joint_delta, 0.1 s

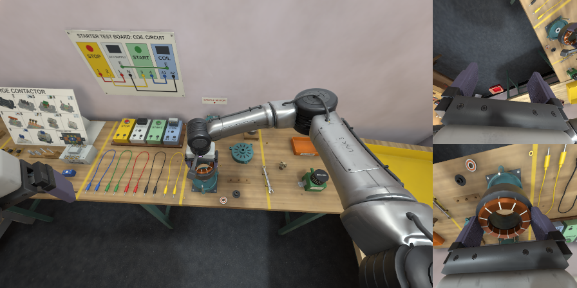R joints 82 42 -99 102 81 -78 -79, 512 -199 186, 0 0 -100, 63 77 0, 90. L joints 111 38 -85 110 111 -101 74, 447 144 493, 0 0 -100, 0 -100 0, 94. Torso joints 424. Base. Camera 218 -44 763, 47 -35 -81, -60 -80 0

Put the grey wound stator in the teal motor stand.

R500500496497499509502490 L500499500499499500499500 B500500500
